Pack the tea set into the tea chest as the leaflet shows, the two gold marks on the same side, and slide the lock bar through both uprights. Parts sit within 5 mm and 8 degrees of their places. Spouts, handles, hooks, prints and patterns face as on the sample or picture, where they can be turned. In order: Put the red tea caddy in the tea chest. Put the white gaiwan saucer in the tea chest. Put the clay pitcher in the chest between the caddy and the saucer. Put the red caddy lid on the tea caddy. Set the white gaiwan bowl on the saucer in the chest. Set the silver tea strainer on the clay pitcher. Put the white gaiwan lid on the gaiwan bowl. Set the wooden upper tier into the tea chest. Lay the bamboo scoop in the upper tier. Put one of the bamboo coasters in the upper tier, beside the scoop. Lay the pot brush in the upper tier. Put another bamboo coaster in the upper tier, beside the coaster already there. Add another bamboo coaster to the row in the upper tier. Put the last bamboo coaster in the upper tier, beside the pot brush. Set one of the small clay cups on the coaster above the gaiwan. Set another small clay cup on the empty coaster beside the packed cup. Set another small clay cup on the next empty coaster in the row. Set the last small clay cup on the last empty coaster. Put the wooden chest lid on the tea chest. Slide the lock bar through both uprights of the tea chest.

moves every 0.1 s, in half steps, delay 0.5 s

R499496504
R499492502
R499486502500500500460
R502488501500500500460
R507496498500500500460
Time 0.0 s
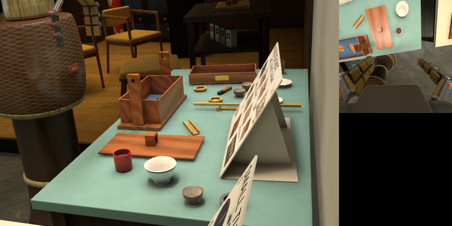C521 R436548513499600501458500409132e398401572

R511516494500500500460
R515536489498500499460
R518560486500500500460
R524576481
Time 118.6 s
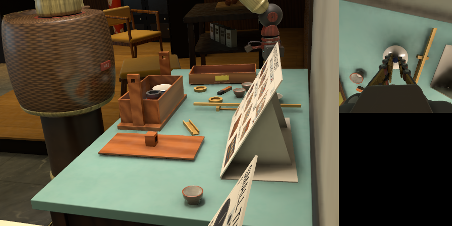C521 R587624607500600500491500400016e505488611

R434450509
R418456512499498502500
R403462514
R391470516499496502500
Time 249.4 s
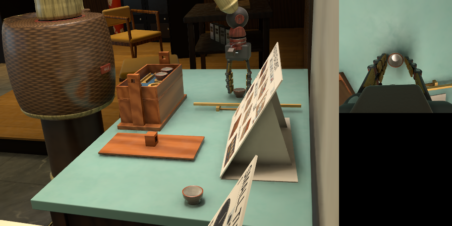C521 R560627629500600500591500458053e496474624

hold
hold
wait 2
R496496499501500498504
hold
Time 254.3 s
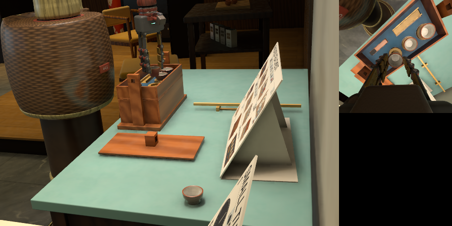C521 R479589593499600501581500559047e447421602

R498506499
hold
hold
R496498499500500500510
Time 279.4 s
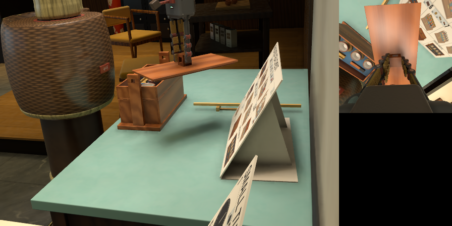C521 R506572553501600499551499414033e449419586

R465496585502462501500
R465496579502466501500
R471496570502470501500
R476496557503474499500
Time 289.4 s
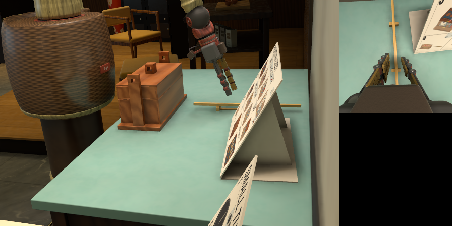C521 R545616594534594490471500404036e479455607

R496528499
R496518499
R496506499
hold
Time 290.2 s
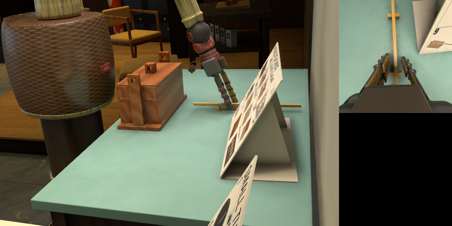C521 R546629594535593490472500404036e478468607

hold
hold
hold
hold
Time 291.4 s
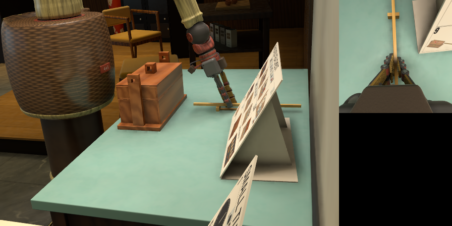C521 R545629594535593490472500404009e478469607

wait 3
R498496499
R498490499503500499500
R497482501505498498500
R497470501507498498500e485488490
R497460501510498497500e481482488
R497450503511498500500
R491438507510498506500
R492424516509500510500
R485424533508506514500
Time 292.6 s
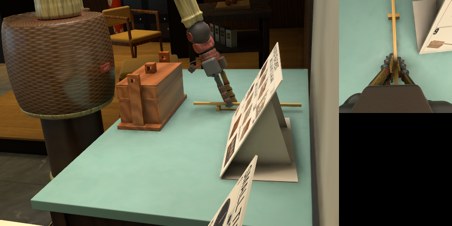C521 R545628594535593491472501404009e476468606

R479440550504514512500
R477456564502522507500
R475472572500526504500e443504559
R472480577499528502500
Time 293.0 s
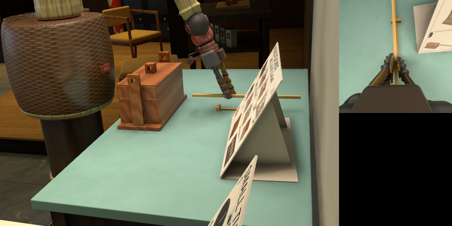C521 R545619595535594498473508404009e472461604

R462476594501536503500
R454454630501546503500
R426468671503556508500e392520615
R416476697505562508500
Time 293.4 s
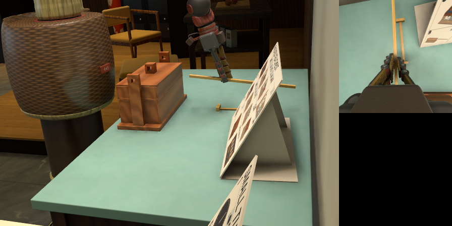C521 R543606604528596498464509407009e482443609

R421480695505560508500
R440492644502548505500
R473486597502540501500
R474486591499540502500e506502567
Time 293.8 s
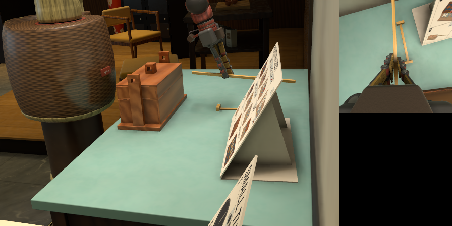C521 R544604609532594491454507411009e474445616

R472482596499540502500e507506571
R469480604498540499500e501512569
R466482605497540501500
R467482603497538501500
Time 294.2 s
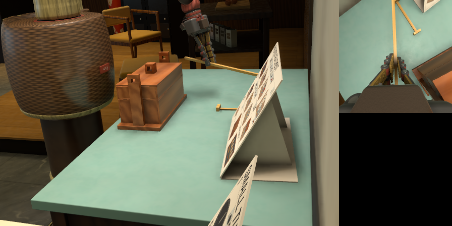C521 R532600643524595481425505434009e458448636

R472480601499538502500
R471484598499540502500
R471482598499540502500
R470480600499540504500
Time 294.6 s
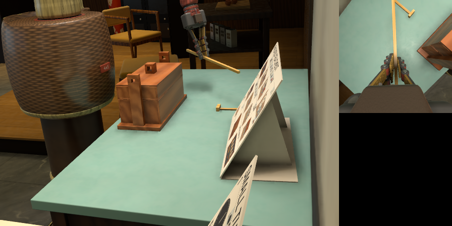C521 R527597662517595474409504458009e458448650

R471480598499538504500
R473482592499536504500
R475486581499532502500
R479488567499528502500
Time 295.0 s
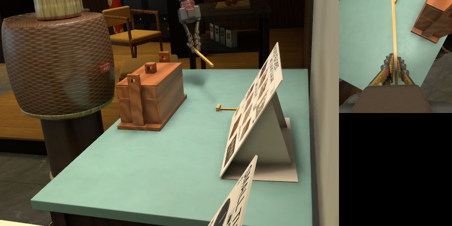C521 R521594683508594468401503484009e458452662

R479490554501524503500e553456578
R479488539502522505500e520480559
R476490517504518506500e506492530
R473500486505514508500e498504506
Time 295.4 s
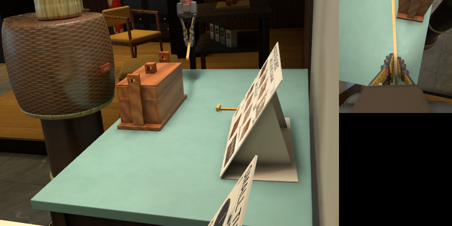C521 R516591703497594465401501511009e459456674

R486488475507508509500e500498489
R493488478e501508492
R496496488e501518496
Re500518500
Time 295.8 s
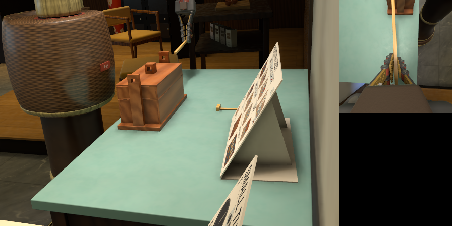C521 R513588714495593464403504524009e466446688

Re497518501
Re497516501
Re498516499
Re498516499
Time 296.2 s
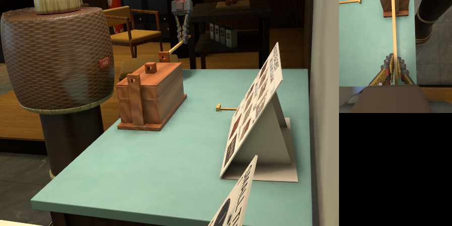C521 R509589710494593463404504528009e466443688

Re500518500
Re509506510
Re509506510
R496496499500500500500
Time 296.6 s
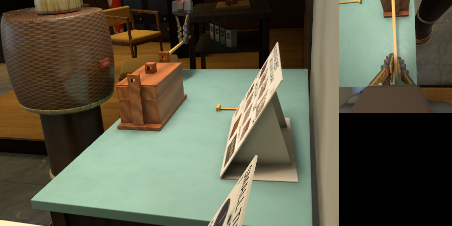C521 R510589710493593463404504528009e466443688

R496496499
hold
hold
R499496497
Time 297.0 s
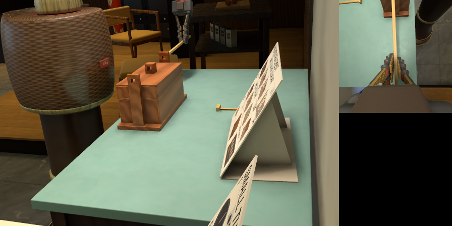C521 R510589710493593463404504528009e466443688

R498496495499500497500
R495498490
R492498488499502497500
R492498488
R494498489501502498500
R494498489
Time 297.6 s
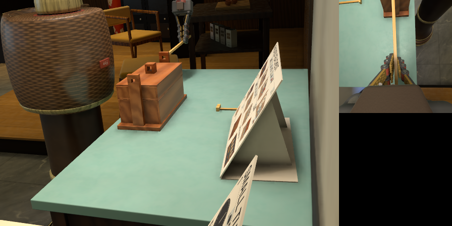C521 R510589710493593463404504528009e466443688

R494498489499502497500
hold
Re515502512
hold
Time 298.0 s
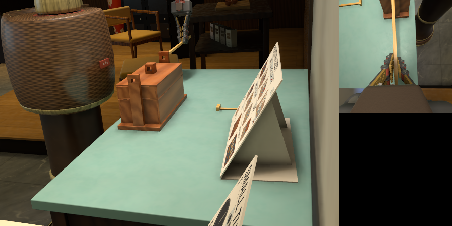C521 R509589708494593463404506529009e466442687

hold
hold
hold
hold
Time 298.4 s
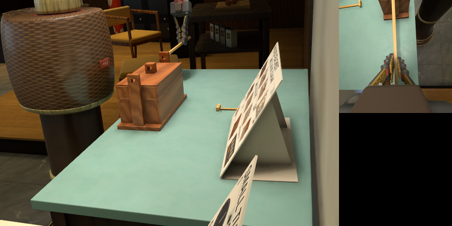C521 R508590707495593462405507530009e466441687

hold
R497496497
R497496492
R495496490
R494496487
R494496489
R494496489
R495496490
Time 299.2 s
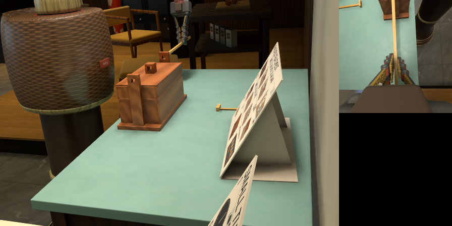C521 R508590707495593462405507530009e466441687

R495496490
R495496492
hold
hold
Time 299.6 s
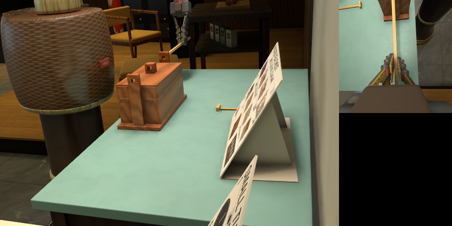C521 R508590704495593463405507530009e466440686

hold
R495496490
R491496479
R485496462
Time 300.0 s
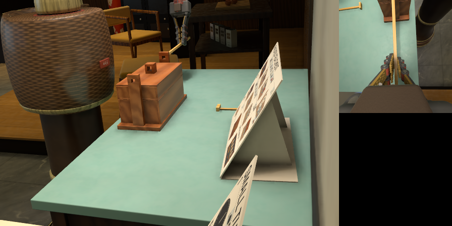C521 R507589703495593462405507530009e466440685

R481496448501500503500
R480496435
R477496427500500504500
R476496424500500506500
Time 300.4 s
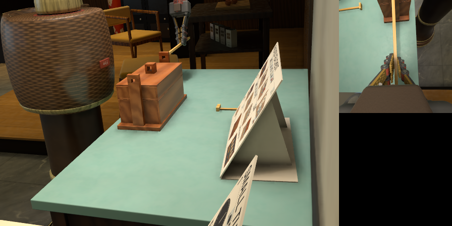C521 R507590702495593462405507530009e466439685

R475496426502500507500
R476498429
R478496436500500504500
R482496452500500504500
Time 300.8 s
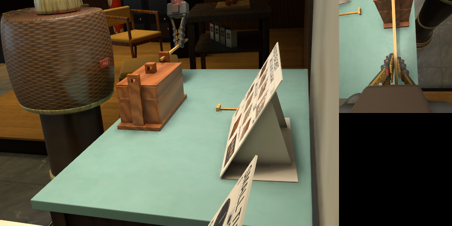C521 R504589691494593463405506530009e466435680

R488496470
R494496487
R497496497
hold
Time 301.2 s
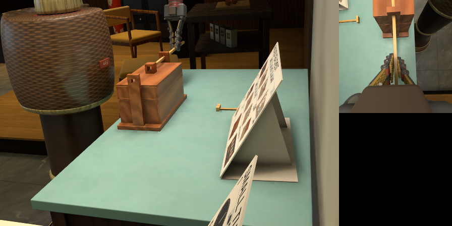C521 R499590676490593465405501530009e468431673

hold
hold
hold
hold
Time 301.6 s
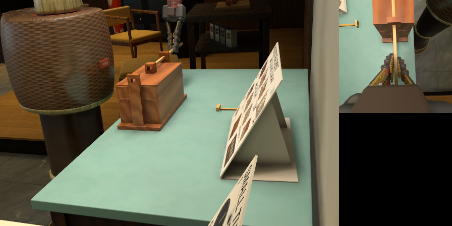C521 R497589671488593465405499530009e469429669

R495496492
R492496482
R489496468
R486496458
R484496451
R483494449
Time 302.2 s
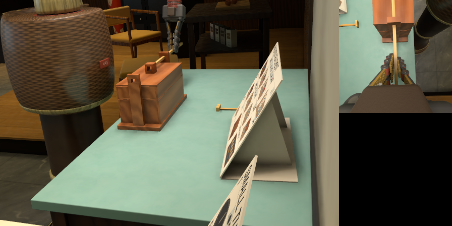C521 R497589671489593465405500530009e469429669

R481494448
R481496448
R483496459
R489496472
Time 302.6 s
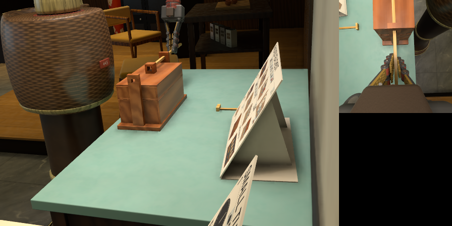C521 R496589665489593465405500530009e470428667

R494496489
hold
hold
hold
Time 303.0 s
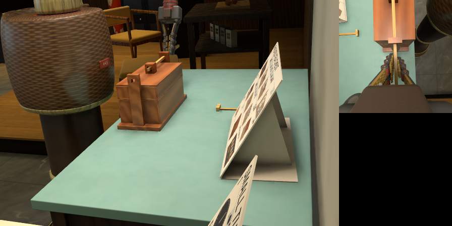C521 R493589655489593466405499530009e470425661

hold
hold
R499496497500500500511
hold
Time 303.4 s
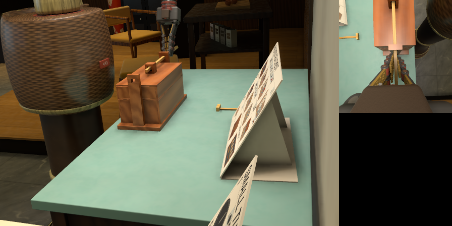C521 R491589652489593465405499530009e471425660

hold
hold
hold
hold
R496496499
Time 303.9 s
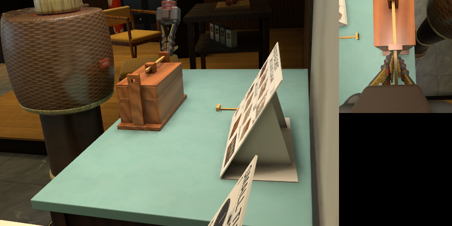C521 R491589652488593465405499530009e471425659

hold
R499496504
R500496511
R503498525
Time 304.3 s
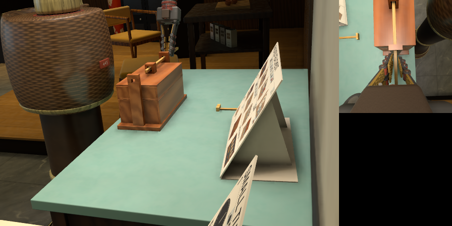C521 R492589652488593465405499530020e471425659

R508498540
R513498550
R512498552
R511498549
R513496550
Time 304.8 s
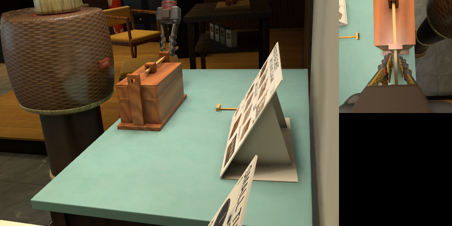C521 R492589653488593465405499530020e470425660

R513496550
R512498552
R509498542
R509496533
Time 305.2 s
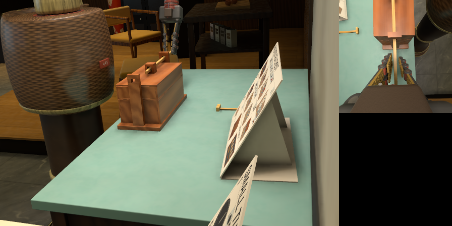C521 R494589662489593465405500530020e470427665

R502496516
R500498506
hold
R496496499500500500480
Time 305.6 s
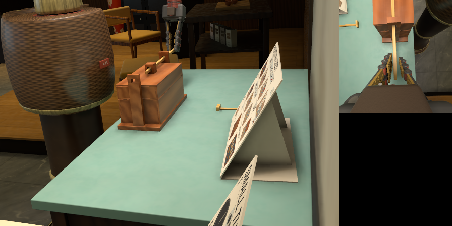C521 R497589672488593464405499530020e469430670

hold
hold
hold
hold
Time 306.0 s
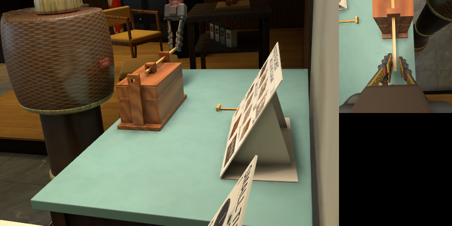C521 R499589677488593465405499530020e469431672

hold
hold
hold
hold
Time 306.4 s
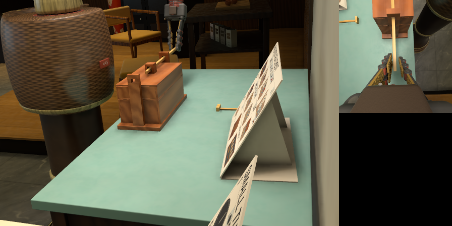C521 R499589677488593465405499530020e469431672

hold
hold
R495498492
R493498484
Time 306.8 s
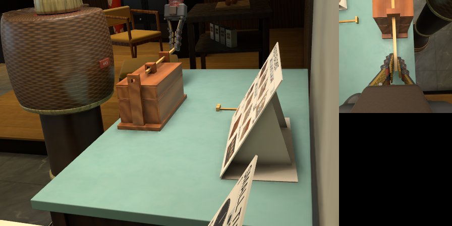C521 R499589677488593465405499530009e469431672

R489498472
R488496463
R484496458
R484496458498500499500
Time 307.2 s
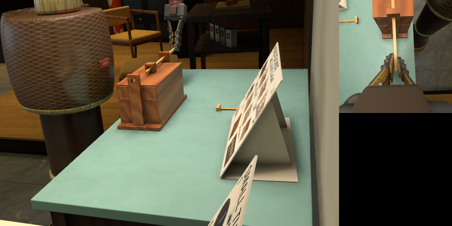C521 R499589677488593465405499530009e469431672

R486498458
R486498458
R485496460
R485496462
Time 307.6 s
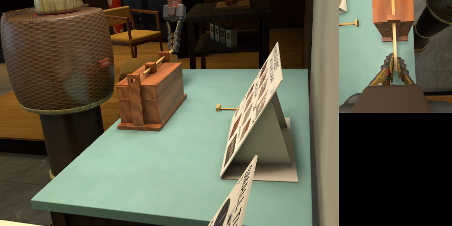C521 R497589671488593465405499530009e469430670

R487496467498500499500
R490498475
hold
R497496497
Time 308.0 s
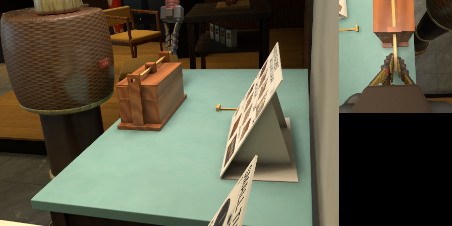C521 R495590663489593464405500530009e470428666

hold
hold
hold
hold
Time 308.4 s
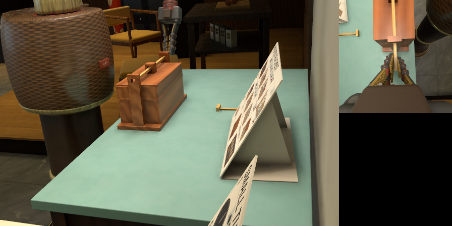C521 R493590657489593464405500530009e470427663

hold
R497498497
R496498494
R495496492497500501500
R494496489
R494496489
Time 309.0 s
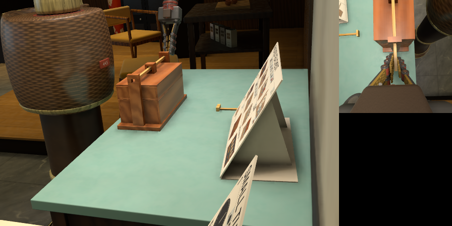C521 R493589657489592464405500530009e470426663

R494496489
R495496490
R494496487
R494498487
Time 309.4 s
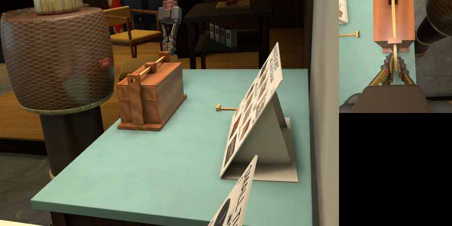C521 R493589656488592463405500530009e470427663

R494496487
R494496489
R495496492
R495498492
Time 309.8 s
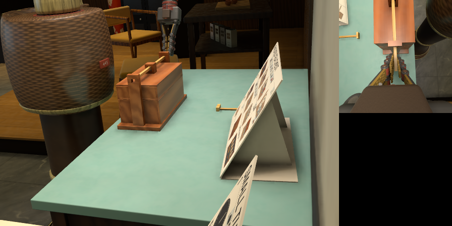C521 R492589654488592463404500530009e470426662

R495498492500500500500
R496496499
hold
R496498499
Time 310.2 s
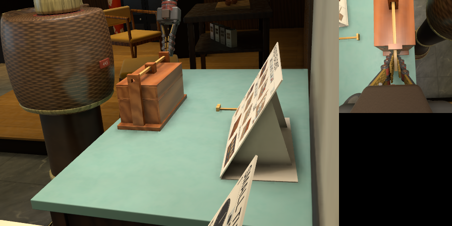C521 R491589652488592463405500530009e471426661

hold
hold
hold
R497498503
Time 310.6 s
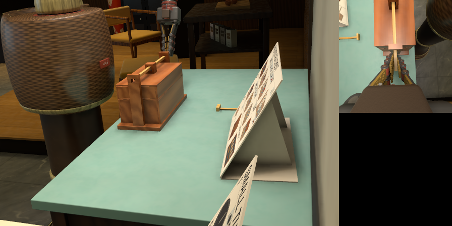C521 R492589652488592463405500530009e471426660

R498498506
R500496511
R503496514
R503496514
R500498511
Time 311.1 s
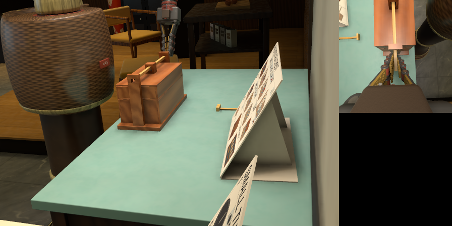C521 R492589652488592463405500530009e471426661

hold
R497496501
hold
hold
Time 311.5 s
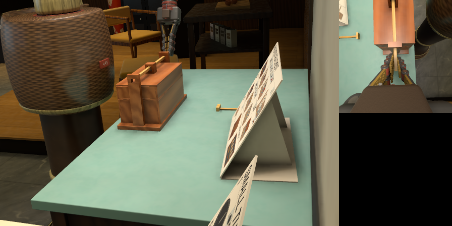C521 R492589654488592463405500530009e470426662

hold
hold
hold
R497498497
